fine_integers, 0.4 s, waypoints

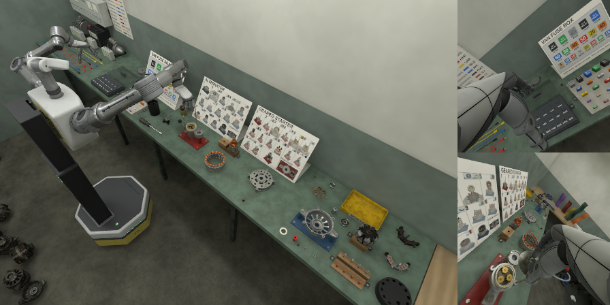R 572 -416 254, -10 -6 -99, -2 -100 6, 5, tips 17 36 123, 18 66 124, 7 48 68, -11 46 60. L 431 457 305, 0 0 -100, -100 0 0, 104, tips 9 10 133, 25 -112 135, 6 -113 135, -11 -113 131. Base. Camera -186 -1386 1254, 50 42 -76, 66 -75 2
57213,-41618,25413,30764,-384,-1557,519,1717,3572,12281,1829,6576,12437,711,4846,6754,-1087,4650,6040,43123,45745,30516,-22210,22189,-49,10370,877,990,13309,2490,-11247,13484,647,-11255,13531,-1138,-11328,13127,0,0,0

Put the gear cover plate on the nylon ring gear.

57283,-41617,18435,30775,-392,-1544,0,1617,4874,11781,2029,5273,11828,709,4848,6745,-1084,4612,6109,43167,45709,30518,-22215,22194,-45,10370,877,987,13310,2492,-11248,13484,647,-11253,13532,-1140,-11327,13128,6,20,0
